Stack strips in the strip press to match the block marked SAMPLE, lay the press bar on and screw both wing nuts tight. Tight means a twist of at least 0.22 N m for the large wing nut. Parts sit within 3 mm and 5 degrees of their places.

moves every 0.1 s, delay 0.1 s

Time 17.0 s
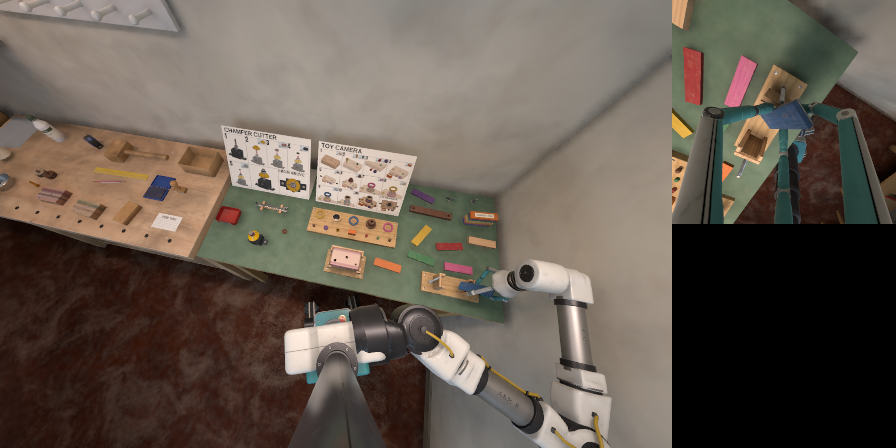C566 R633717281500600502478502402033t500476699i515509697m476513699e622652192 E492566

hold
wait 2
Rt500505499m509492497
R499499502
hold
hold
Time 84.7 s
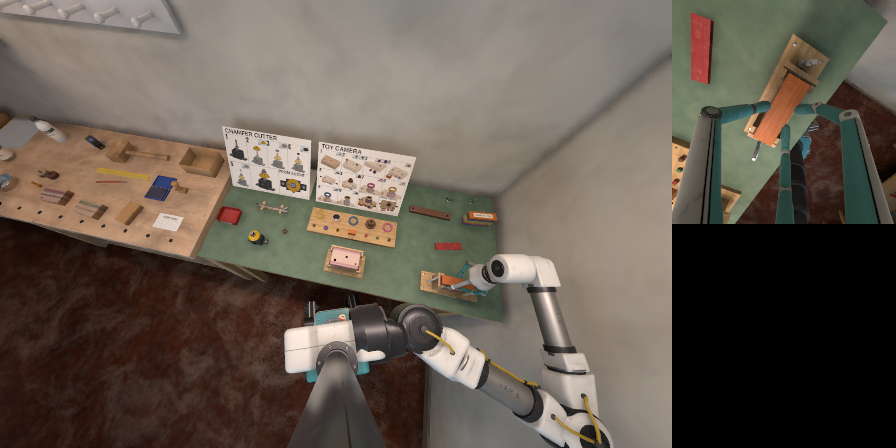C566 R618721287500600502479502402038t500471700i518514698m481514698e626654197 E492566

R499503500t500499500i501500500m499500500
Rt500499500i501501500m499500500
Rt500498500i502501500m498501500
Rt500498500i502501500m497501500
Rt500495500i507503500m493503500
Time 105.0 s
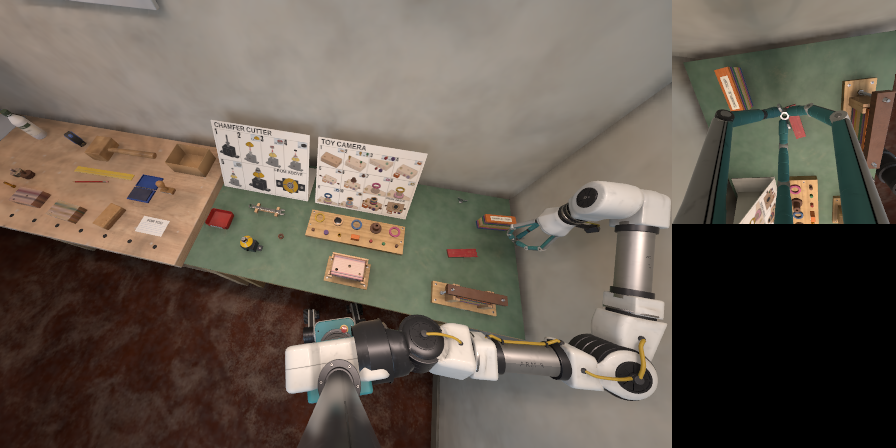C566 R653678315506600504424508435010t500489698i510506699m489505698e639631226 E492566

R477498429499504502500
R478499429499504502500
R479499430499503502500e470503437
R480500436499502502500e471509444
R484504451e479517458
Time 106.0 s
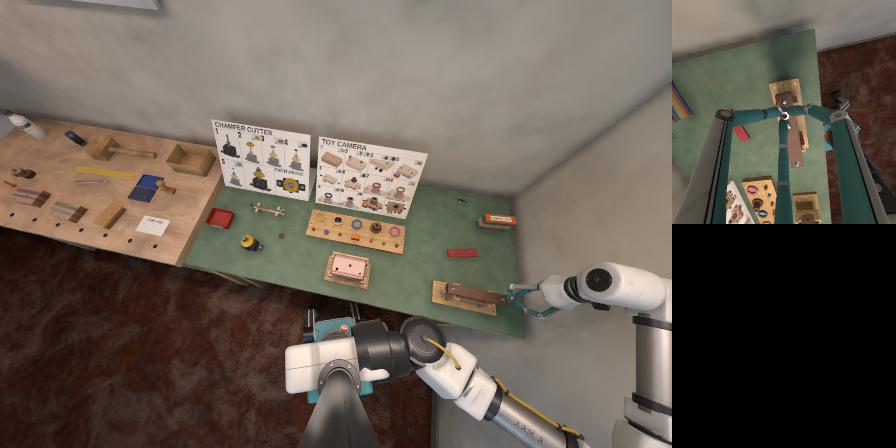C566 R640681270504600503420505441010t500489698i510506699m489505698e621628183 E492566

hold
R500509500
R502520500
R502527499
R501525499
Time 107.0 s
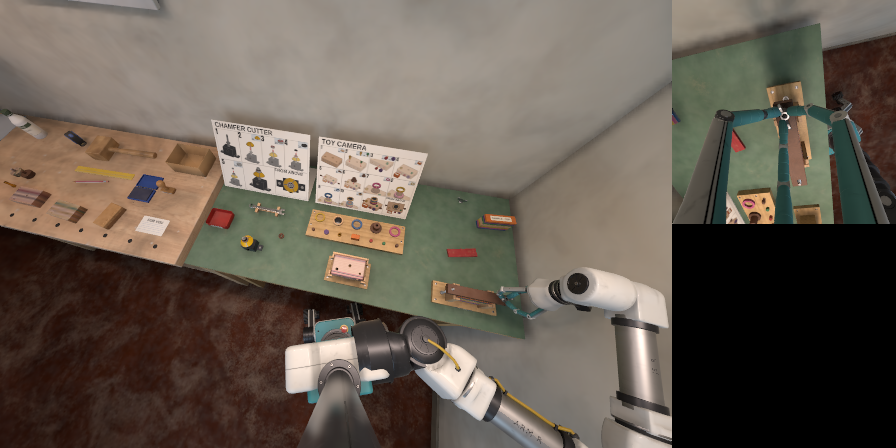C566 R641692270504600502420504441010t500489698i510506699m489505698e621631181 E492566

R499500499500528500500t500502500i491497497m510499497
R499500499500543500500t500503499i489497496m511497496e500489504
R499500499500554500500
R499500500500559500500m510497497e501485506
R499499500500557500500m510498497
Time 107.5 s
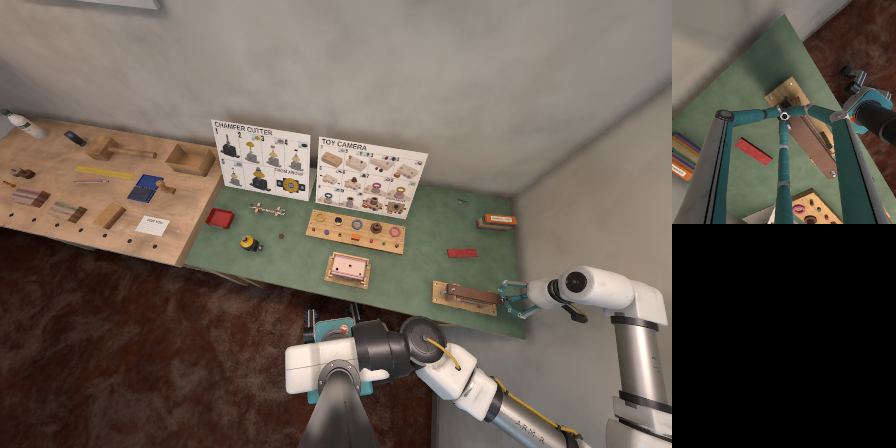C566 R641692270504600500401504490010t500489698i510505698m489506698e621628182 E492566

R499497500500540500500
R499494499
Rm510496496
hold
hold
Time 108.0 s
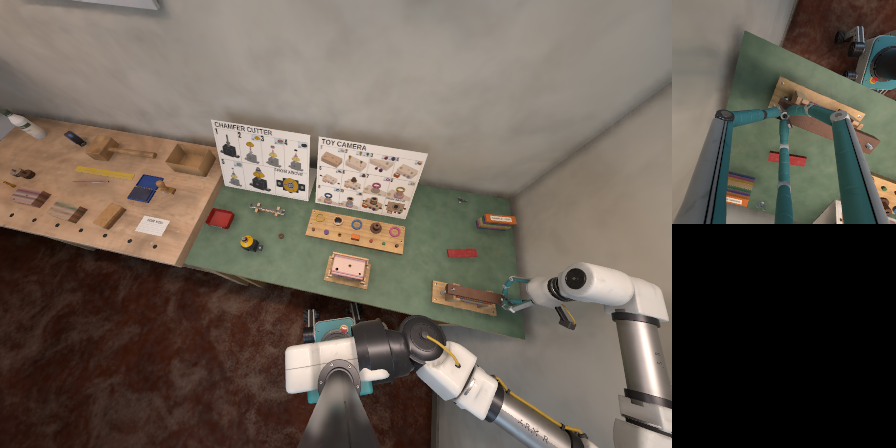C566 R641692270504600498406504533010t500490698i510506699m489506699e620623183 E492566

R499498500500517500500t500505499i486496495m513494495e502498504
R499499500500536500500t500511496i478492491m521490491
R499500500500554500500t500514495i474490489m524488489e501487507
R499499500500563500500t500511496i476491490m522489490
R499499500500566500500t500510497i478492491m519490492e499483508
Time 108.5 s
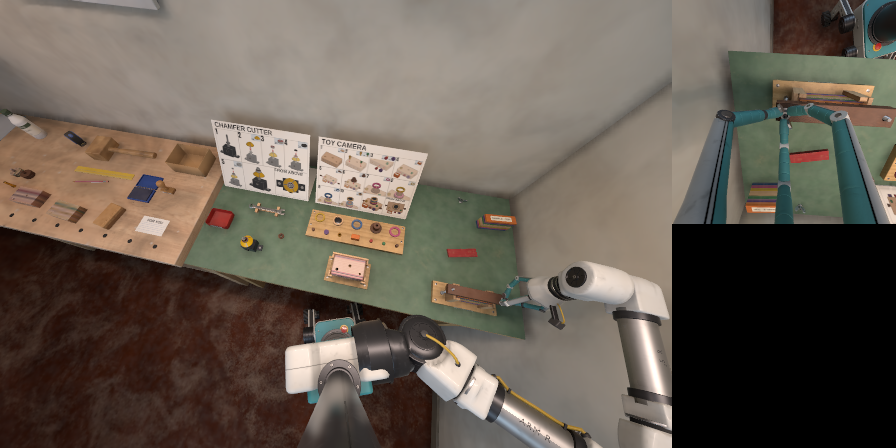C566 R641692270503600497429504570009t500491698i510506698m490506698e620620184 E492566

R499499500500561500500t500507498i483494494m514493495
R499498501500542500500t500502499i494498498m505497498
R499496501t500499500i500501500m499500500
R499494502501507500500i501501500m499501500
R498493503t500499500i501501500m498501500
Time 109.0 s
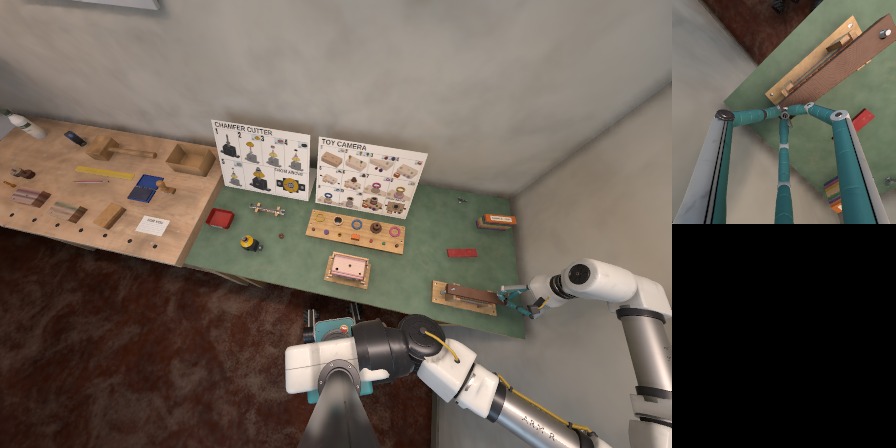C566 R641692270500600495488505599011t500489698i512506699m490506699e618613186 E492566

R498493503502500500500t500499500i501501500m498502500
R498496503502500500500t500495500i504503500m495503500
R498497504503500500500t500487500i510506500m490506500
R497498504t500481500i512507500m486508501
R498498503t500483500i509506500m490506501
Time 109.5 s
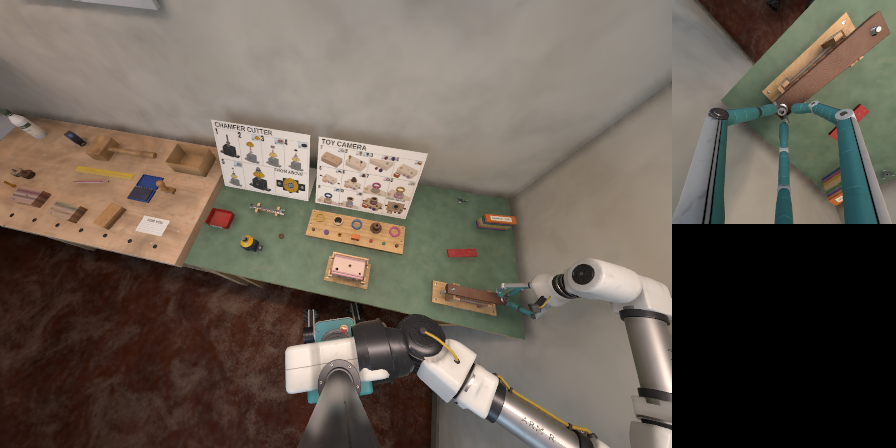C566 R641690272500600499489501599031t500478699i519511699m481511699e618613186 E492566

R497499503501499500500t500494500i505503500
R493499501501493500500t500502500
R487499501501486500500t500504501e503509498
R481499503500481500500e505510500
R477499508500480500500
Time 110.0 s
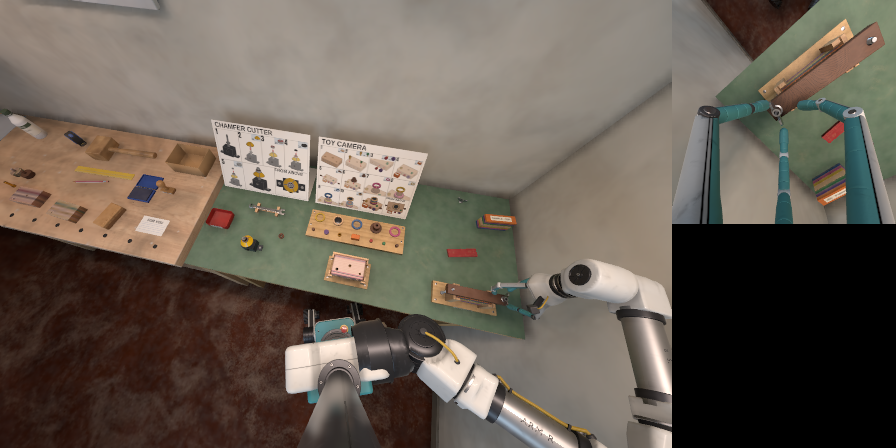C566 R638690273500600500479500598049t500469700i526515699m474515700e618614185 E492566

R480499514500480500500
R486499519500480500500
R496499519500479500500t500503499
R504499518500479500500t500505499
R512499512500480500500e513511514
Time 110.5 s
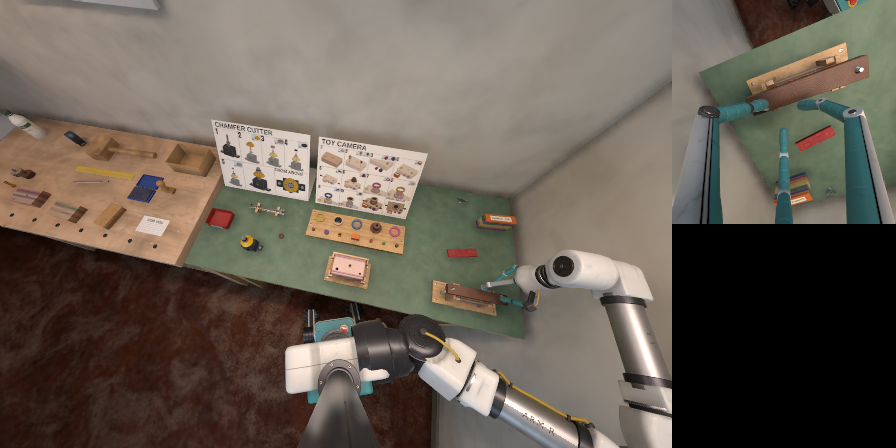C566 R632690279500600500450500587050t500466700i526515699m474515700e622617189 E492566

R516499505500480500500t500505499
R518500495501480500500
R517500486500479500500
R511500478500480500500
R504499474500480500500t500495501
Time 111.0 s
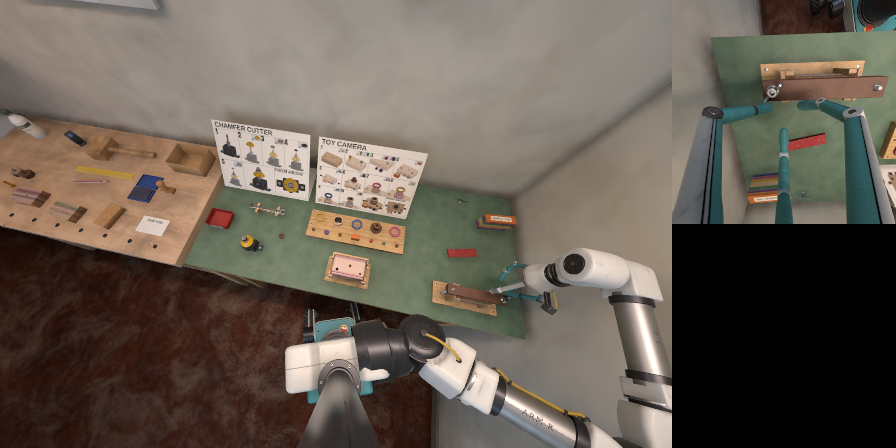C566 R639691278499600500426500567044t500475698i526515699m474515700e624620190 E492566

R494499473500480499500t500494501e487511477
R486499474500479499500t500494501
R480499480500480500500t500495501
R476499487500480500500
R475499497500480500500
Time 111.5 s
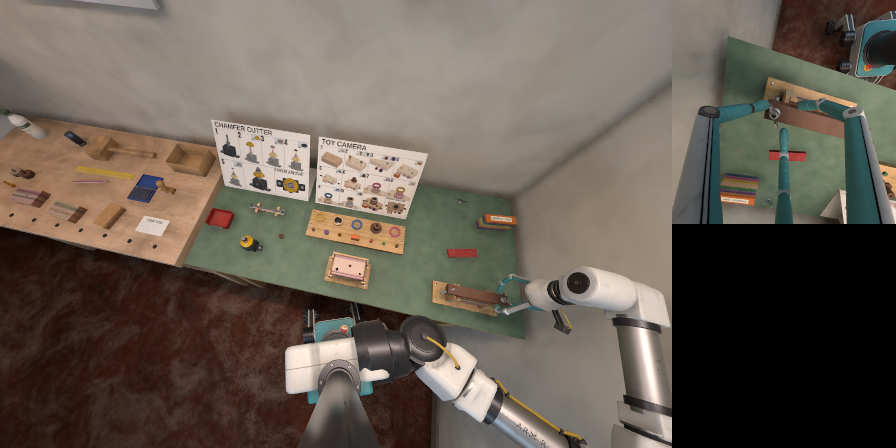C566 R636691269500600500410500544049t500468700i526515699m474515700e618624181 E492566

R477499504500480500500
R482499511500480501500t500503499
R490499516500480501500t500505499e515507516
R499499518500479500500e517508518
R508499517500479500500t500506499e516508518
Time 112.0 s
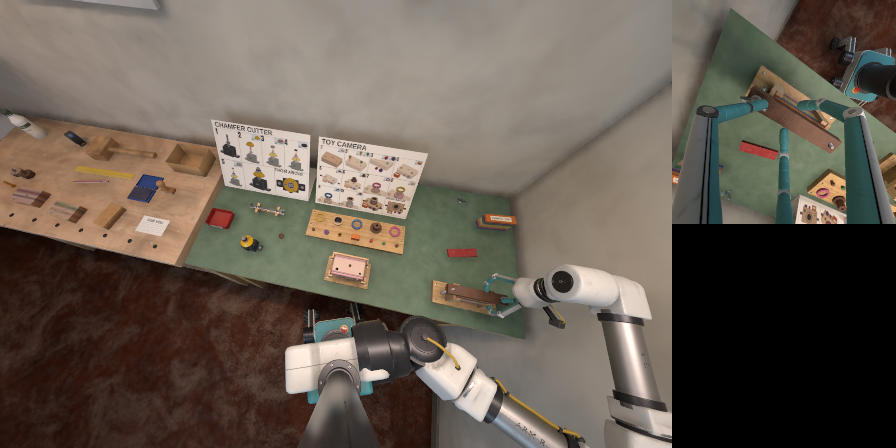C566 R628691271500600500401500512050t500466700i526515699m474515700e619626181 E492566

R515499512500479500500e512508513
R520500505500480500500t500501500e507509507
R522499494500480500500t500498501
R521499485500480499500t500496501
R516499478500480499500t500495501
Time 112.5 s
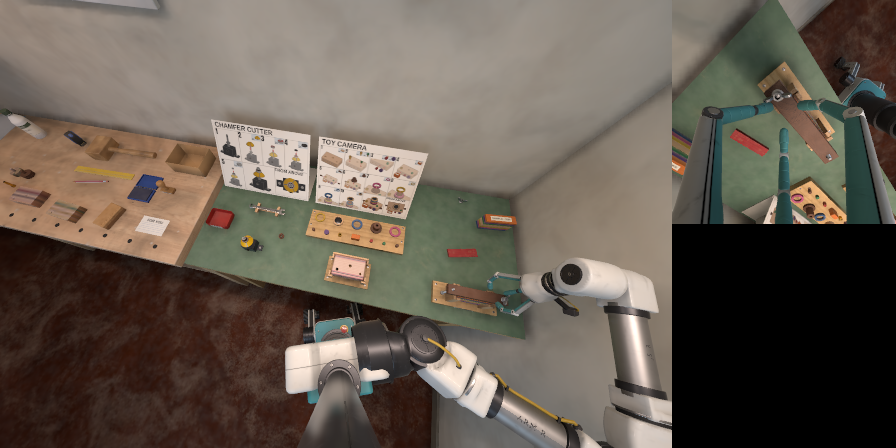C566 R635691274499600500401499483045t500475698i526515699m474515700e624629185 E492566

R509499474500480500500t500495501
R501499472500480500500t500495501
R493499474500480500500t500497501e486512480
R485499480500479500500
R481499487500479500500
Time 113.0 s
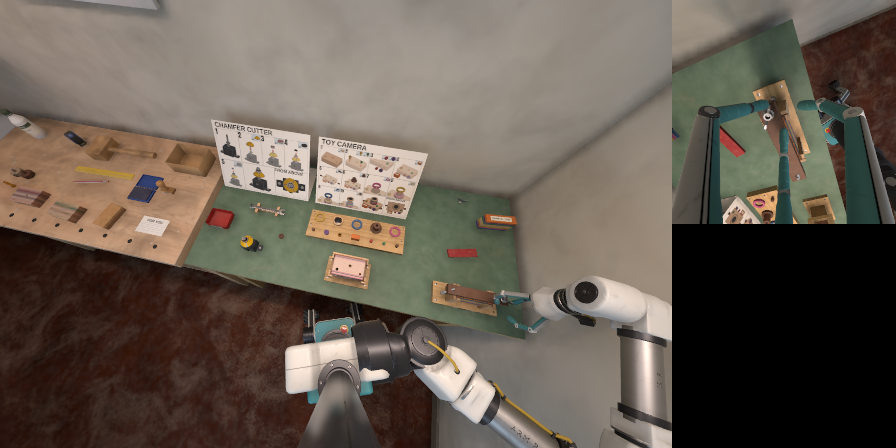C566 R638691262500600500413500451050t500466700i526515699m474515700e618632177 E492566

R480499496500480500500t500503499
R481499504500480500500t500504499
R486499512500480500500t500505499
R493499518500479500500t500506499
R502499521500479500500e519506520
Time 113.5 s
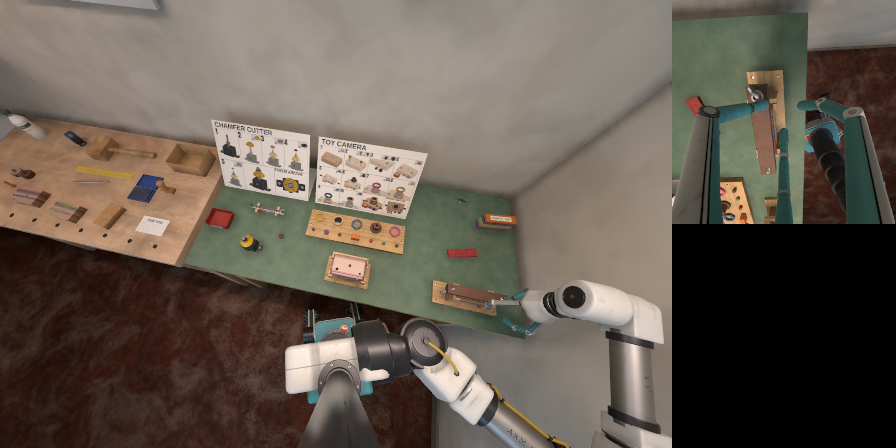C566 R631691262500600500432500427049t500468700i526515699m474515700e616635175 E492566

R511499520500479500500t500501500
R519500514500480500500t500498500
R524500507500480500500t500495501
R526499499500480500500t500494501
R525499490500480500500t500495501
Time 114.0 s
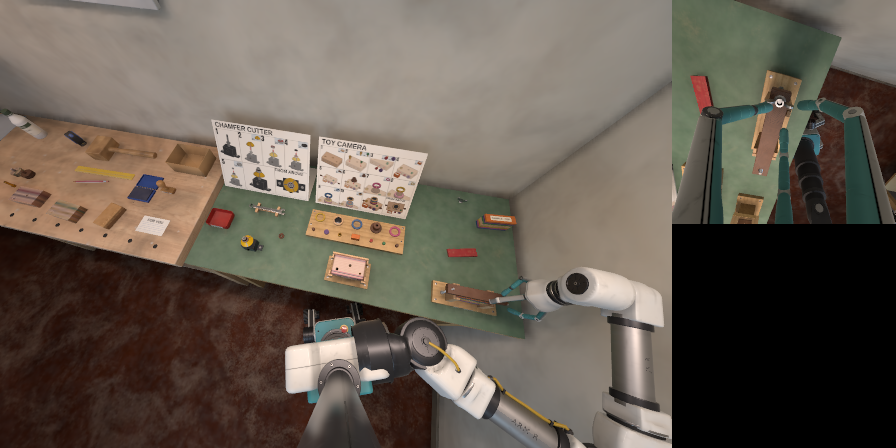C566 R638691268499600500458499409046t500473699i526515699m474515700e622636182 E492566

R520499483501480500500t500495500e494509491
R513499478501480499500e491510488
R504499477500480499500e489510485
R497499478500480499500t500502500
R489499483500480500500t500504500
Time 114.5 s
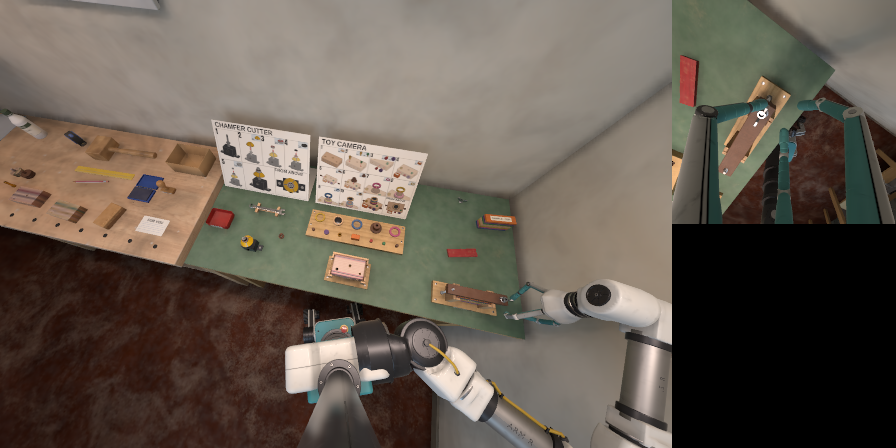C566 R644691261500600500488500401051t500465700i526515699m474515700e619639178 E492566

R484499490500479500500t500506500
R482499499499479500500
R482499508499479500500t500506500
R486499517500479500500e513504514
R493499523500479500500e517504519
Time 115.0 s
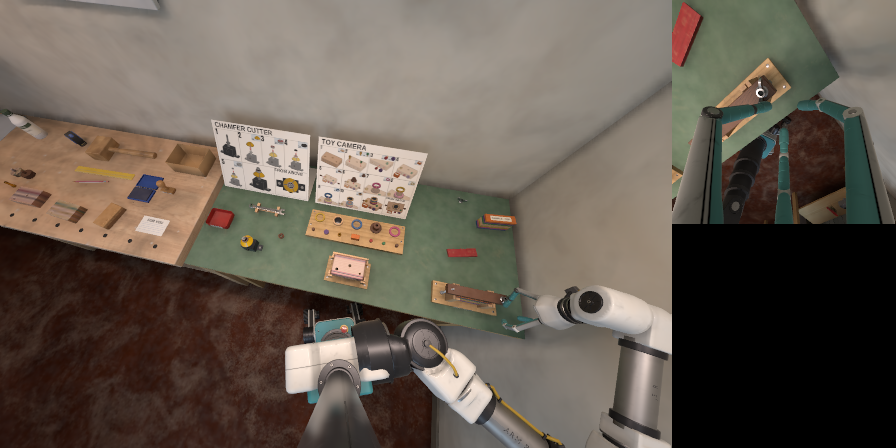C566 R639692259500600500519500402046t500473699i526515699m474515700e616641175 E492566

R503499525500480500500t500497500e520504524
R511499524500480500500t500495500e518500523
R518499519500480500500t500494500e513492517
R523500512500480500500t500495500e508485512
R522499504500480500500t500495501e504488507
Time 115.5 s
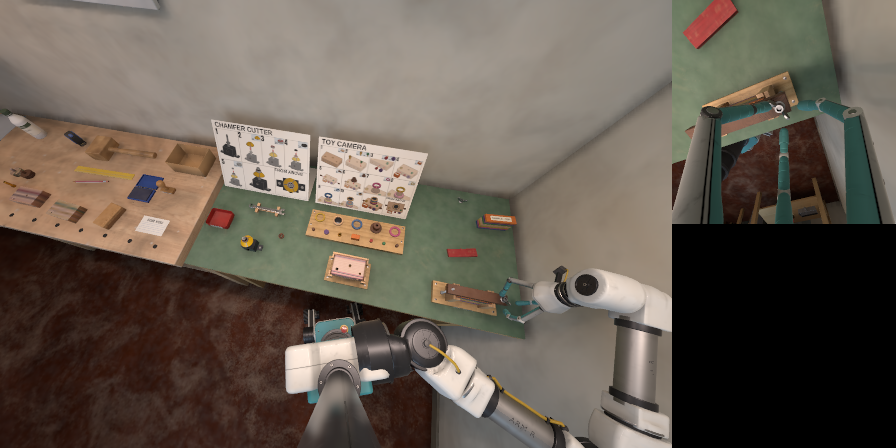C566 R641691267500600500545500411046t500472699i526515699m474515700e623641183 E492566

R518499500501481500500
R510499498501487500500
Rt500502500
R500499499500498499500t500503499
Rt500504499
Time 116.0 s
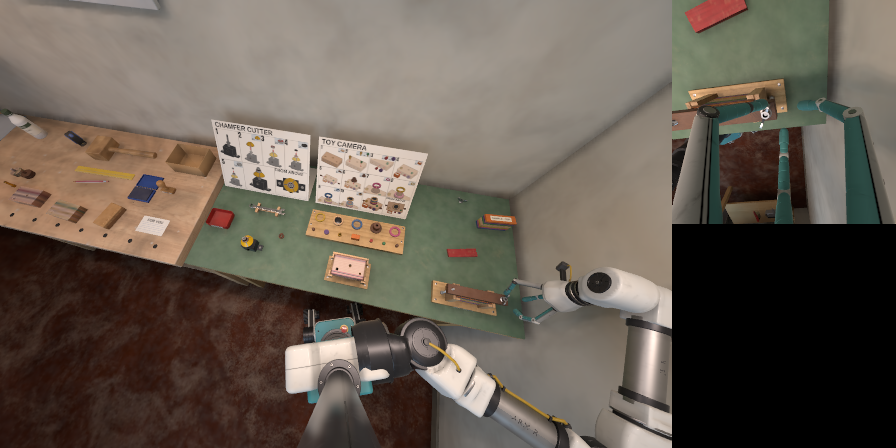C566 R648692268499600500565501424051t500465700i526515699m474515700e624638184 E492566

Rt500505499
Rt500505499
Rt500505499
Rt500505499
hold
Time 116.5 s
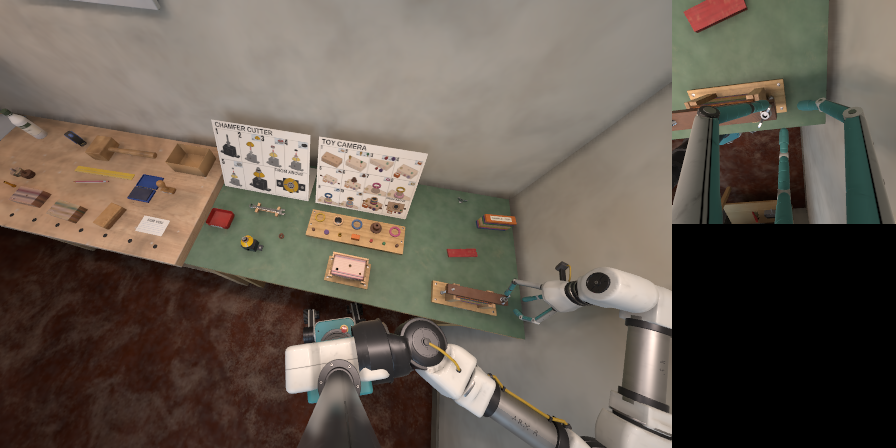C566 R648692268500600500566500425049t500468699i526515699m474515700e624638184 E492566

Rt500505500
hold
hold
R499491500t500504499
R499481502
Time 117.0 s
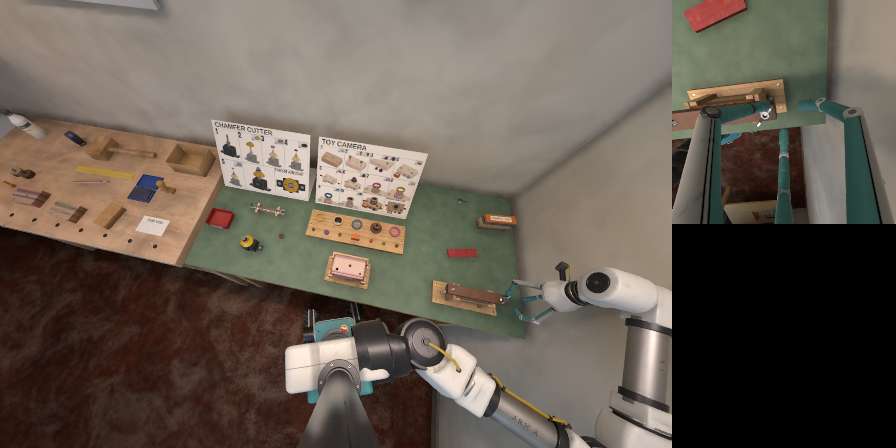C566 R648692268500600500566500425048t500470700i526515699m474515700e624638184 E492566

R499475516500498500500e508480517
R498478536500494500500m501499500e517474534
R497486558500488500500t500498500i496498500m504497500e522467549
R496494571500483500500t500497501e527476561
R496498575500480500500m504498500e528490568
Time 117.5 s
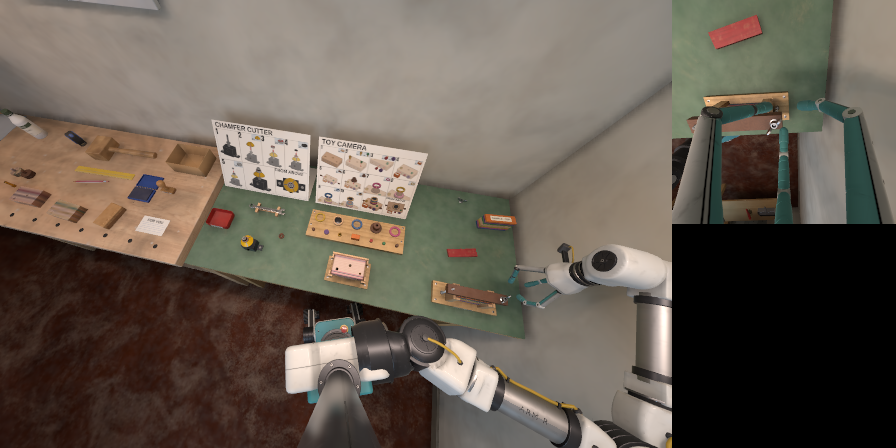C566 R648684279500600500570500429044t500473699i526515699m475514700e629630193 E492566

R496499576500479500500t500505499i495497499m507497498e528505573
R496499576501479500500t500501500i500500501m501500500e524513575
R496499576501479500500t500501500i499499500m501499500e519518576
R496499575501479499500t500513497i483490495m516491495e514523579
R496499575501479499500t500503500i499500500m499501500e509532584
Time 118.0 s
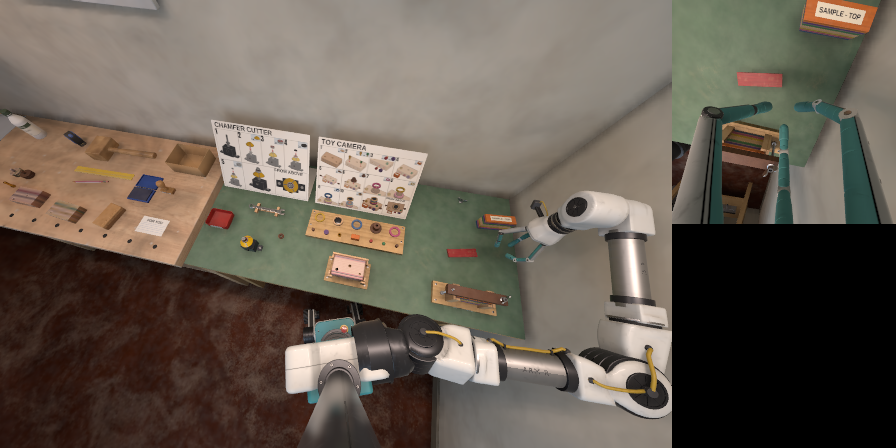C566 R647684311499600499589501454037t500473699i521512699m480512699e639630224 E492566

R496499575501479499500i504502501
R496499574501479500500
R496500565501481500500m496502501
R496499554500485499500
R496498544501487498500
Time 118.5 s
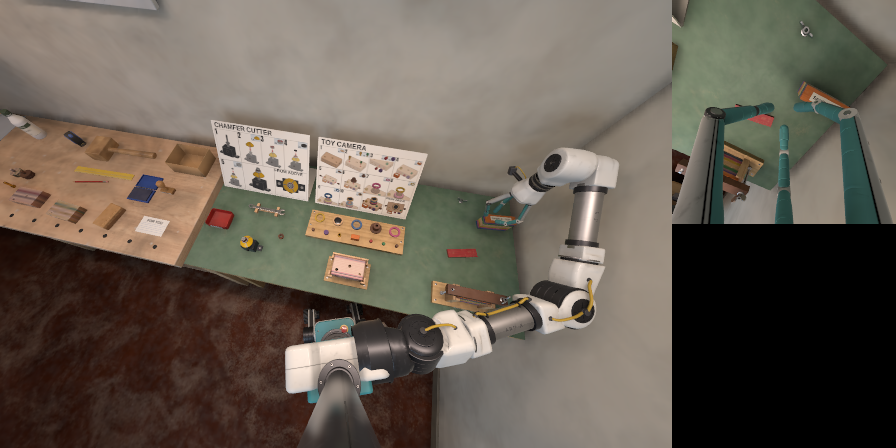C566 R645684346498600500599502486035t500476699i521512699m479512699e639646261 E492566

R497497541501488498500e485494543
R497503550501488499500e479491549
R498510560501488499500e472489557
R496526561501491499500e469499556
R496543552
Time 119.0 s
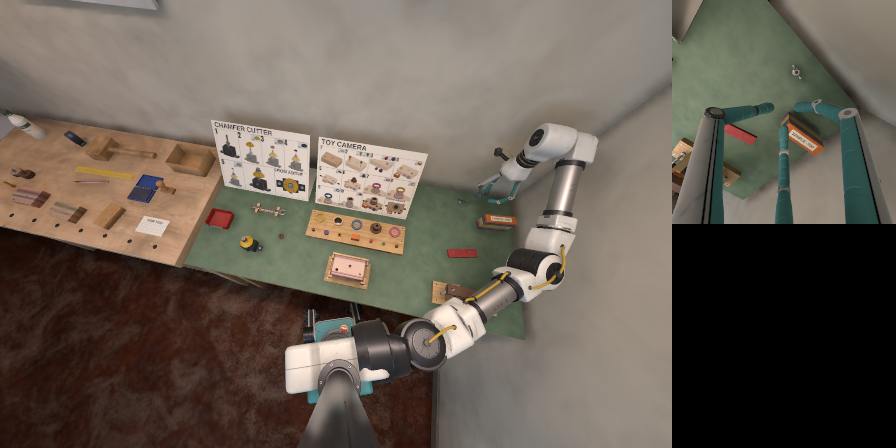C566 R645686369499600499600501505036t500476699i521512699m479512699e631646284 E492566

R498557533
R499562517
R500555506
R499542500
R499524499
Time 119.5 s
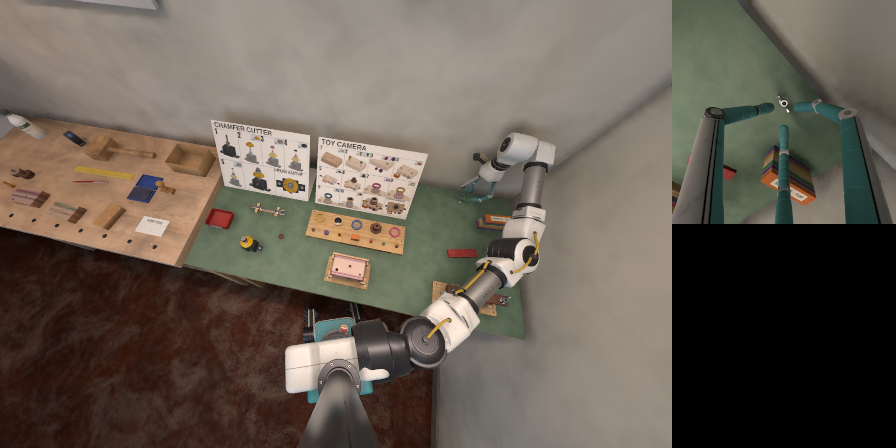C566 R645710381500600499600500507036t500476699i521512699m479512699e624652295 E492566

R498512498
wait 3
R499498499
hold
R498501499500499500500
R497506500500498500500
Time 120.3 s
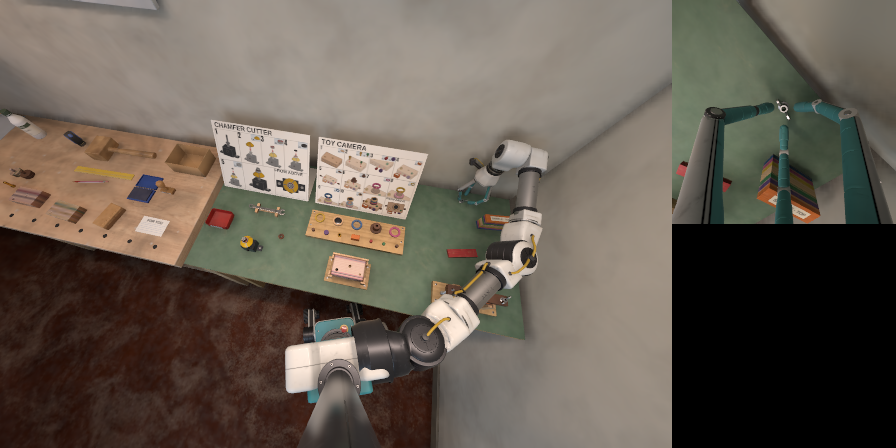C566 R644716382500600500600500507036t500476699i521512699m479512699e625655294 E492566

R497511500500498500500t500505500i496498500m504497500
R498513500t500511500i491495500m509495500
R499511499500499500500t500507500i494497500m506497500
R499508498t500504499i494497499m506497499
Rt500501500i499500500m501499500
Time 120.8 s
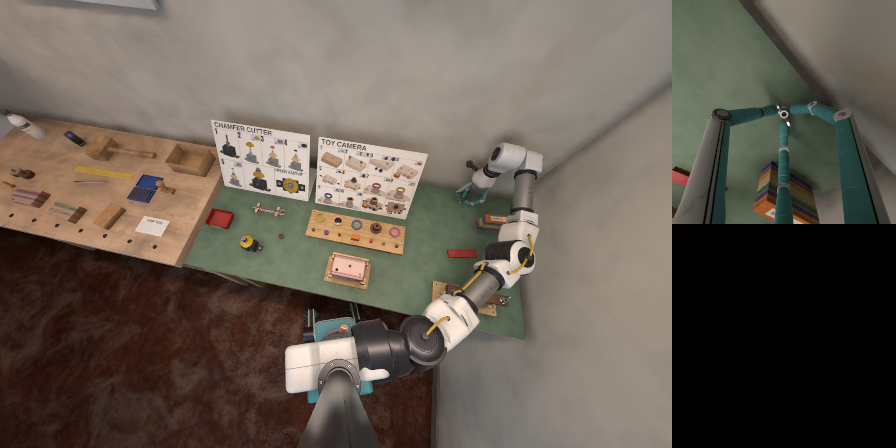C566 R644720382500600500600500509019t500485699i514508699m486508699e624656294 E492566

Ri499499500m501499500
R499499498t500505499i495497498m505497498
Rt500501500i499499500m501500500
Rt500501500i498499500m502499500
Rt500504499i493496498m506497499
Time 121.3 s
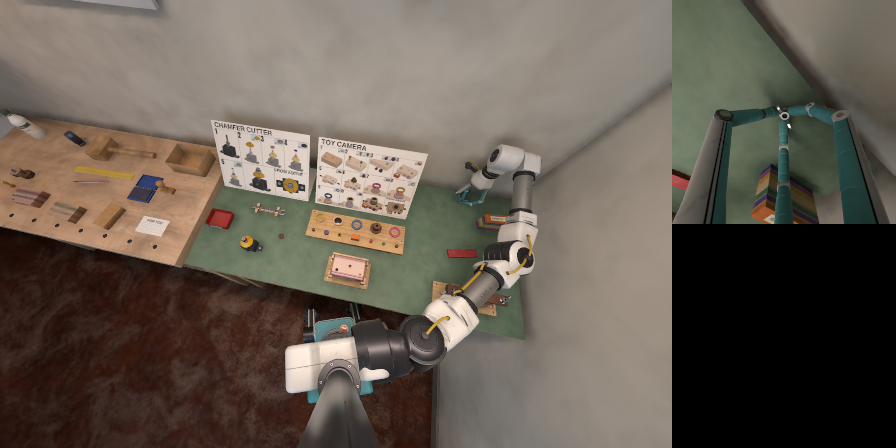C566 R644722382500600500600500510013t500488699i512507698m489506698e624657294 E492566

Rt500507498i491495497m509495497
hold
R498498497t500507498i490494497m509496497
Rt500506498
R499498497
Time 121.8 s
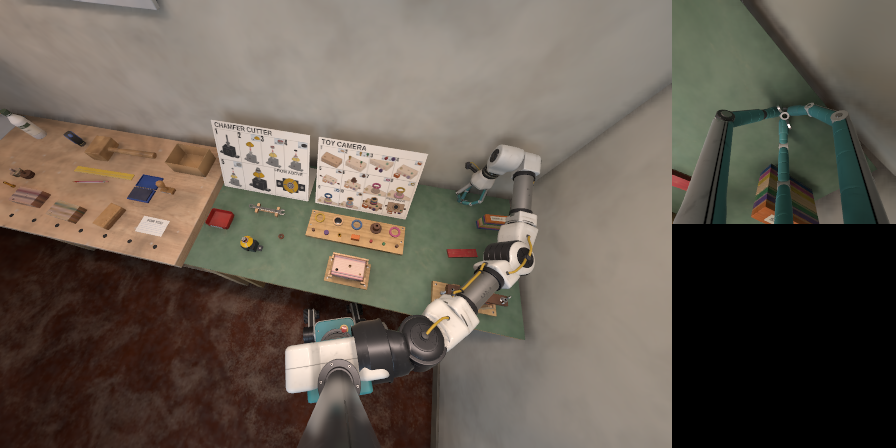C566 R644722382500600500600500510010t500489698i511506699m490505698e624657294 E492566

R499498498i490495496
hold
hold
R499487498
R499475498
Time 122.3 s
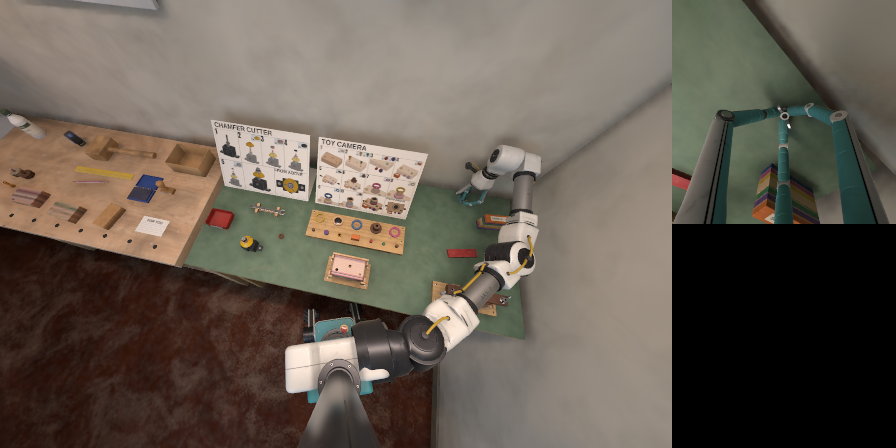C566 R644722382500600500600500510010t500489698i511506699m490505699e625657294 E492566

R499456499
R498442498
R498431499
R498426497m510497496
R495427489
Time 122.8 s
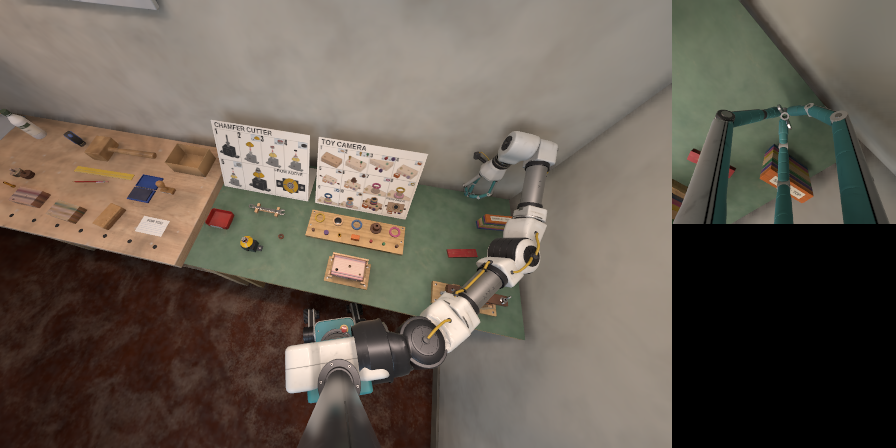C566 R644707382499600500600501510010t500489698i511506699m490505699e624650295 E492566

R490432478
R483450460e519486471
R477470444e532493449
R472488432e536500436
R470497431e531505437
